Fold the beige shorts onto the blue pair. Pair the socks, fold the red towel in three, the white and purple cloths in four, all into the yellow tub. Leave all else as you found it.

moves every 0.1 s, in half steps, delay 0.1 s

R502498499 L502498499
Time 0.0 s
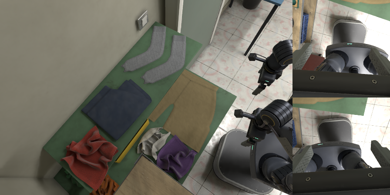C566 R610709355500600500542500591110e683679363 L586706298500600500542500591110e627680240

B504503495
B516510481
B530517465
B540523453
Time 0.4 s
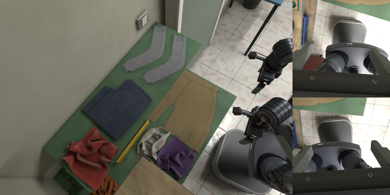C566 R609709357500600500545500589110e681679363 L583706301500600500545500589110e623680241

B542524451
B537522456
B528516467
B512507485
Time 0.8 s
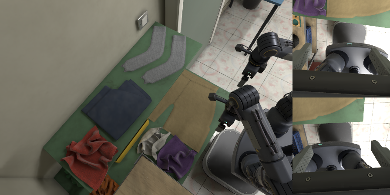C566 R596709366500600500557500582110e671679361 L563706313501600500557500582110e597680248

hold
hold
R502500499
hold
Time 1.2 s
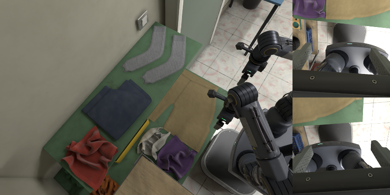C566 R598709366500600500558500581110e670679361 L564706314500600500558500581110e592680250

hold
hold
hold
R499512509504498505500 L492512502504500505500
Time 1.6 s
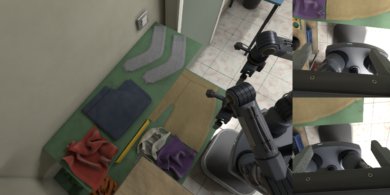C566 R597709366500600500558500581110e669679361 L563706315500600500558500581110e592680250

R494528519508496510500 L480530504508500510500
R489542531512494517500 L468546506511500515500
R487552538513494521500 L461556509515500520500
R486558542514494523500 L457562510516500524500
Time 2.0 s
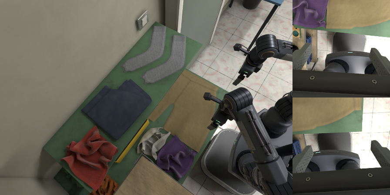C566 R594717372491599506555500583110e674679362 L557714316492599506558500581110e593680246

R485556543516494524500 L458562512516500524500
R485556543516492524500 L457562510518500524500
R486558542514492525500 L457562510518500524500
R486556540514492525500 L457560510516502522500
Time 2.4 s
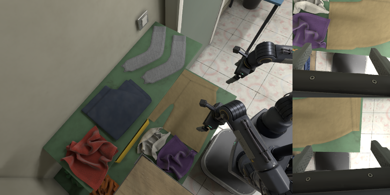C566 R591730381473595516551500586110e683681364 L547728319474595518558500581110e595681238

R484556541514492525500 L457560510516500522500
R484554541512494525500 L457560510518500524500
R486554540512494525500 L457560510518500524500
R489542531511494522500 L467546509514500518500
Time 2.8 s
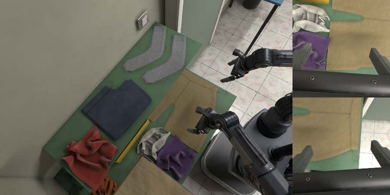C566 R587742390456587523546500589110e690682365 L537742321459586529559500581110e596682234

R493530523507496516500 L477534506511500513500
R497514511 L490516501
hold
hold
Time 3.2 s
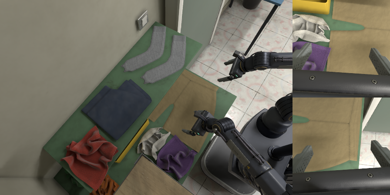C566 R585748395447581525544501590110e692683365 L533748322453581535559500581110e596682235

hold
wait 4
R503514501499494498500 L500514500497506499500
R502534506499486496496 L499534503497514497500
R499554511498480494500 L493556504494522494500
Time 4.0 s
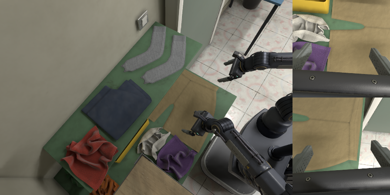C566 R586750395447582523541500591110e691683365 L533750323454582535561500579110e596682235

R499568515498476492494 L491568505493528492500
R497574516497474490500 L492574507491530490500
R495572516499472490497 L492572507491530490500
R495568518499472490500 L488568508489530493500
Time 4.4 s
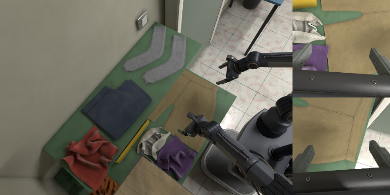C566 R585765398449585512524500597101e682681365 L531765324468587538576500565110e592681242

R495564518499472490500 L488564508489530493500
R495562516499472492500 L488562508489530493500
R493558517499472492495 L488560508490530495500
R493558517501472489500 L486558509488532495500
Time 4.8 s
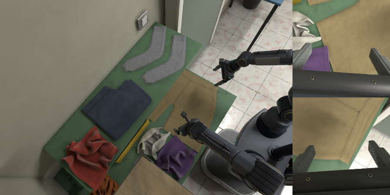C566 R583780402454589501503500600096e668682370 L528780326481591537589500546110e583683253

R491554518501472491497 L484554507488532495500
R491550518501472491500 L484550507489530497500
R492548520501472491497 L484548509489530497500
R490546520503472491500 L484546509489532497500
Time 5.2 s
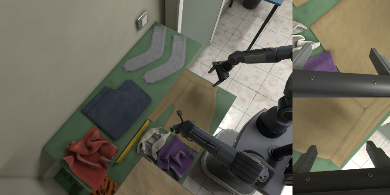C566 R581791407462592493482500598090e657687378 L524792328492595532597500524110e571688261

R488542521503474491497e450530527 L482542508489530499500
R488538521504472492500e451530524 L479538507487530500500
R486536521504472492496e456532525 L478536509487532500500
R486534521505470490500 L476534510486534502500
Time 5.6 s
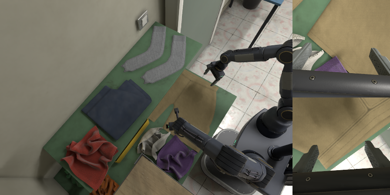C566 R578801411470595487462500592083e647693385 L519801330500597524600500501110e561695268

R484532522505470490496 L477532512486534502500
R482530523506470492500 L475530512488534502500
R480528523506472494497 L472528511489532504500
R480526523506474494500 L470524512489530504500
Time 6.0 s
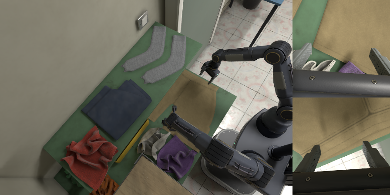C566 R574808416480597485442500581076e637701390 L514808333504599514597500475110e554703276

R478524524504476494500 L471522514490530503500
R476520525505478496500 L469522514491526505500
R476518523505480496500 L470518516493522504500
R476516523503482497500 L470516518493520504500
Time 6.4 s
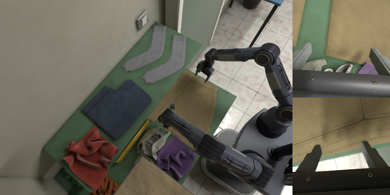C566 R569813422486598486428500570076e630709394 L507813336503600505589500455110e549711283

R474514523502486499500 L470514516495516504500
R472512524502488499500 L468512519495514504500
R471510522502488499500 L468510519497512503500
R478508518502492499500 L476508516499510503500
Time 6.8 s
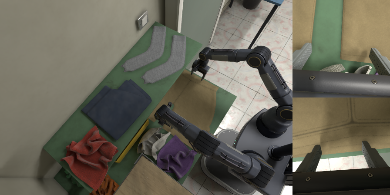C566 R562817427489598486421500561076e624717396 L500817341501600501583499444110e546719289

R485504513501496502500 L482504510499506503500
R493500504501498502500 L493500504
R498498501
hold
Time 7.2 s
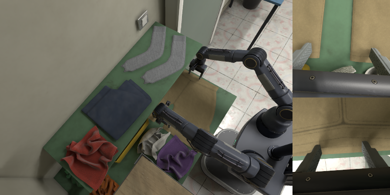C566 R559818430490598486419500559076e622722398 L496818343500600500581500441110e544723292

hold
R496502499 L496502499
R492504501 L490506501
R487508500 L486510502
R487510500 L488512502
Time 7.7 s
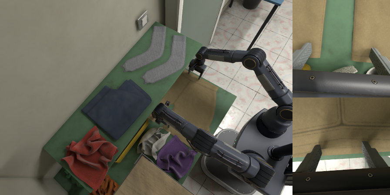C566 R558818430489598486419500559076e621723398 L495818343500600500581500441110e544724292

R492510501 L492510502
R497508499 L498508501
R502506499500500500497 L500508500
R502506499 L501508497
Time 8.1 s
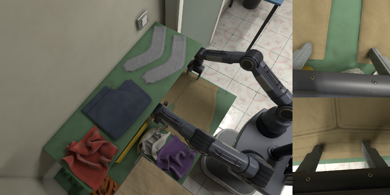C566 R556821430490598486419500559076e619726398 L493821344500600500581500442110e543727293

L502506499
R502508499 L502508499
hold
R501508497
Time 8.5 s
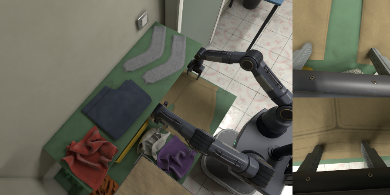C566 R556821430489598486419500559074e619726398 L493821344500600500581500442110e543728293

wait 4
R501510497 L501510497
R501512497
L502512499
hold
hold
R501506497 L502508499
R501502497 L501506497
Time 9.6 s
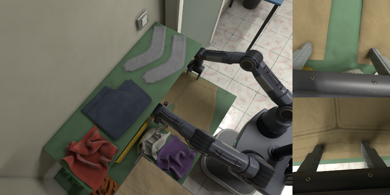C566 R556821430490598486419500559073e619727398 L493821344500600500581500442110e543728294

R502496499500500500503 L501504497
R504494499 L501502497
R505496503
R506498506
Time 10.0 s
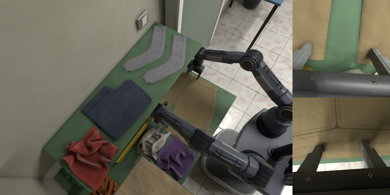C566 R556820430490598486419500559074e619726398 L493821344500600500581500442110e543728293

R506504504500500500497
R502508499
R501506497
R502504499500500500508
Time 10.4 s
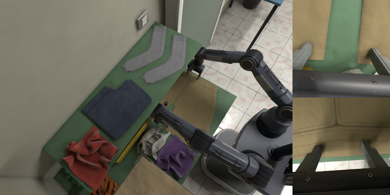C566 R557821431490598486419500559074e619727398 L493821344500600500581500442110e543728293

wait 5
R503504497500500500493 L502502499500500500490
hold
hold
R504504499500500500504
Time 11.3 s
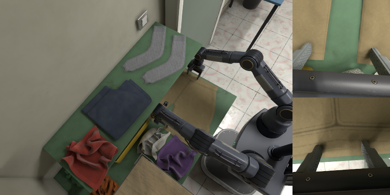C566 R557821431489598486419500559074e619727398 L493821344500600500581500442110e543728293

L501502497
hold
R502504499500500500495 L501502497500500500490
L501502497500500500490
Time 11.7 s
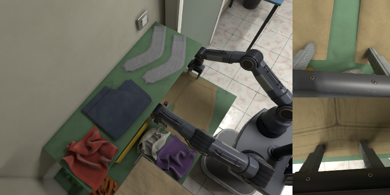C566 R557821431489598486419500559068e620727398 L493821344500600500581500442093e543728293

R502504499500500500494
hold
hold
hold
R504504499499500498494 L501502497500500500490
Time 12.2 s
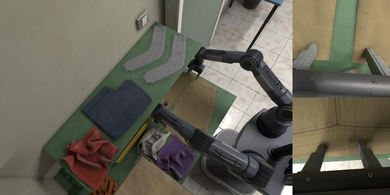C566 R557821431489598486419500559063e620727399 L493821344500600500581500442090e543728293

L501502497500500500490
L501502497500500500504
hold
R503504497500500500494 L501502497498500501493
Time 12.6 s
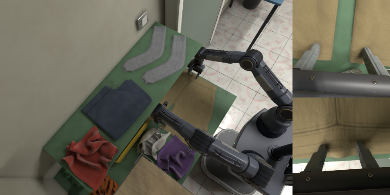C566 R557821431490598486419500559057e619727399 L493821344500600501581500442081e543728293

hold
L504502499500500500490
hold
hold
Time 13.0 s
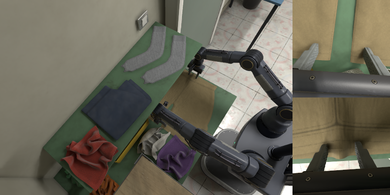C566 R557821431489598486419500558051e620727399 L493821344500600500581500442078e543728293

L501502497
R504504499500500500494 L501502497500502500490
L501502497500500500490
L501502497500500500490
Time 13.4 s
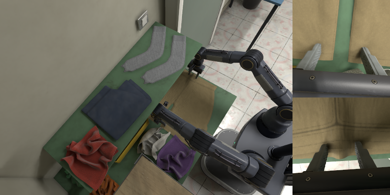C566 R557821431489598486419499558051e620727399 L493821344500600500581500441075e543728293

hold
hold
hold
R502504499499500498494 L501502497500500500490
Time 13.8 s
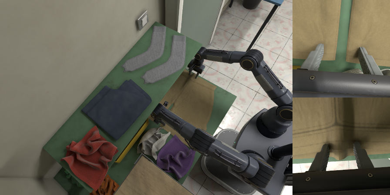C566 R557821431489598486419500558045e620727399 L493821344500600500581500441065e543728293

L501502497500500500490
L501502497498500501490
hold
hold
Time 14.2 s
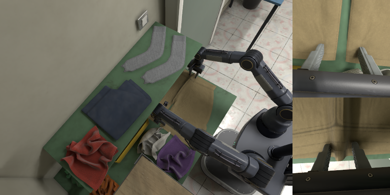C566 R557821431490598485419500558040e619727399 L493821344500600500581500441057e543728293

L501502497500500500503
R503504497502500499494 L501502497500500500493
hold
hold
hold
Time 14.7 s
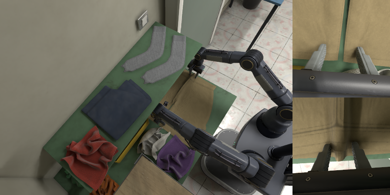C566 R557821431490599486419500558040e619727398 L493821344500600500581500441049e543728293

hold
hold
hold
L501502497500500500503
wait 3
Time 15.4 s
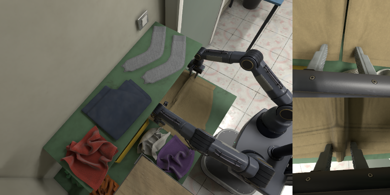C566 R557821431490599486419500558034e619727398 L493821344500600500581500441051e543728293

L503502497500500500497
hold
hold
R504504499500500500495 L501502497500500500490
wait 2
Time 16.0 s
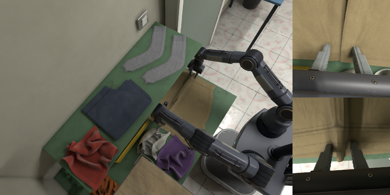C566 R557821431489598486419499558034e619727398 L493821344500600500581500441041e543728293

hold
R502504499500500500494 L501502497500500500492
hold
hold
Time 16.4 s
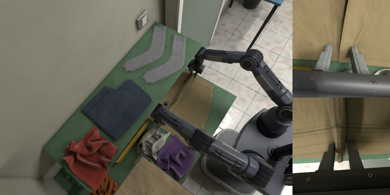C566 R557821431489598486419499558023e620727398 L493821344500600501581500441034e543728293

hold
R504504499499500498495 L501502497498500501494
hold
hold
R504504499500502500494 L501502497500500500492
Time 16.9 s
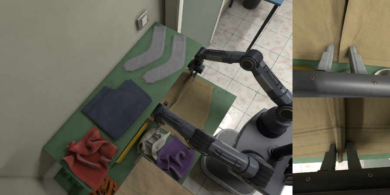C566 R557821431490598486419500558019e619727398 L493821344500600500581500441028e543728293

hold
hold
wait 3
R504504499500500500497 L503502497500500500492
R504504499500500500497
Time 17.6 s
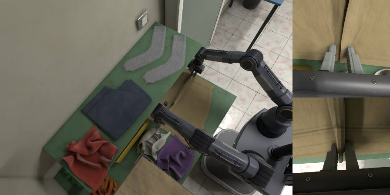C566 R557821431489598486419500559013e620727398 L493821344500600500581500441020e543728293

R504504499499500498505
L502502499
hold
hold
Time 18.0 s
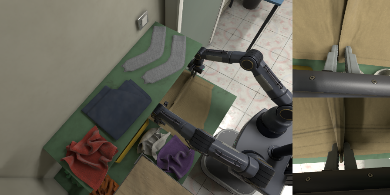C566 R557821431490598486419500559009e619727399 L493821344500600500581500441013e543728293

R502504499500500500504 L502502499500500500495
hold
R503506497500500500507
R504504499502500499490 L501502497501500502495
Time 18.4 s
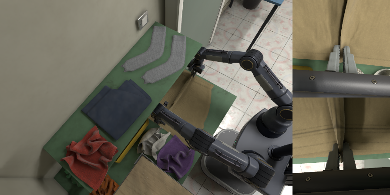C566 R557821431489598486419500559007e619727399 L493821344500600500581500442006e543728293

R504504499
R504504499499500498500
hold
hold
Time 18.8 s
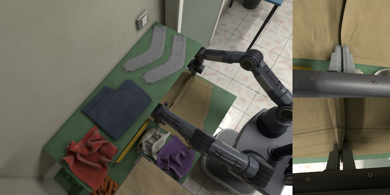C566 R557821431489598486419500559005e619727398 L493821344500600500581500441002e543728293

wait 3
R506502498 L501498497
R506498498 L501494497
R505492496 L503488497
R505488496 L505484496
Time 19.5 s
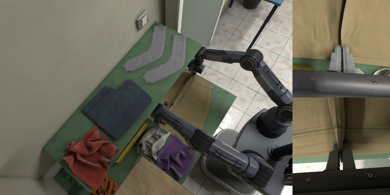C566 R557821431490598486419500559005e620727398 L493821343500600500581500442002e543727293

R504486499 L505484496
R504490499 L504488499
R501494497 L502492499
hold
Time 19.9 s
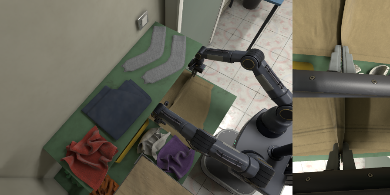C566 R557819431490598486419500559005e620725398 L494818343500600500581500442002e544725292

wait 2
L502500499500500500510
L500502500500500500529
L498504501
L498504501500500500540
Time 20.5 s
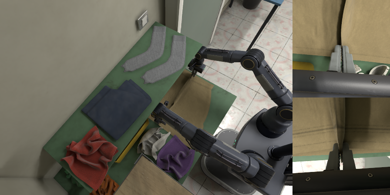C566 R557818431490598486419500559005e620725398 L493818343500600500581500442002e544725292

L497502503500500500540
L495502504500500500540
L497502503500500500531
L498502501
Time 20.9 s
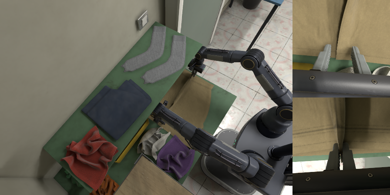C566 R557818431490598486419500559005e620725398 L492819344500600500581500442045e543727293

R502498499 L498500501
hold
hold
hold
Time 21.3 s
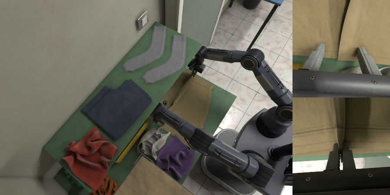C566 R557818431490598486419500559005e620725398 L492820344500600500581500442062e543728294

L502502499
L502506499
L500510500
L499510498
hold
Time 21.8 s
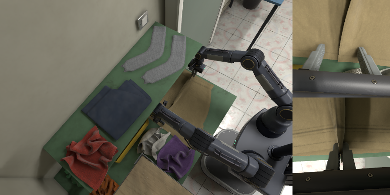C566 R557818431490598486419500559005e620725398 L492821345500600500581500442062e543729294

hold
L501504497500500500492
hold
hold
hold
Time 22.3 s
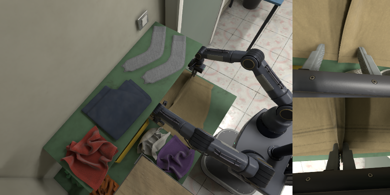C566 R557818431490598486419500559005e620725398 L492821345500600500581500442059e542729294

hold
hold
L501502497500500500494
hold
hold
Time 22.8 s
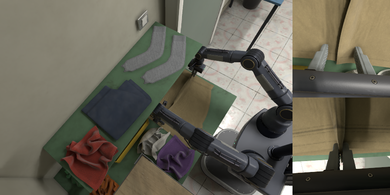C566 R557819431490598486419500559005e620725398 L492821345500600500581500442048e542729294

hold
L501502497500500500494
hold
hold
hold
